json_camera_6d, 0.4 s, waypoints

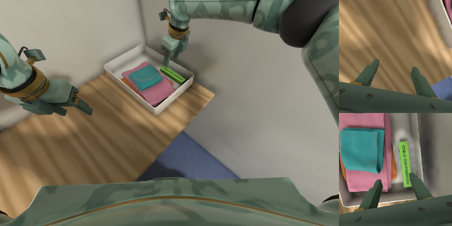R 8 -234 533, -16 37 92, 62 -68 38, 59. L -285 -6 364, 0 40 92, 100 -3 2, 70. Base. Camera 483, 0 -50 -87
{"right": {"position": [0.008, -0.234, 0.533], "rotation": [-0.766, -0.631, 0.122, 0.623, -0.683, 0.381], "gripper": 0.059}, "left": {"position": [-0.285, -0.006, 0.364], "rotation": [-0.036, -0.918, 0.396, 0.999, -0.031, 0.017], "gripper": 0.070}, "base": [0.000, 0.000, 0.000]}

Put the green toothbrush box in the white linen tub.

{"right": {"position": [0.002, -0.205, 0.494], "rotation": [-0.836, -0.541, 0.089, 0.524, -0.741, 0.420], "gripper": 0.059}, "left": {"position": [-0.285, -0.006, 0.364], "rotation": [-0.036, -0.918, 0.396, 0.999, -0.031, 0.018], "gripper": 0.070}, "base": [0.000, 0.000, 0.000]}
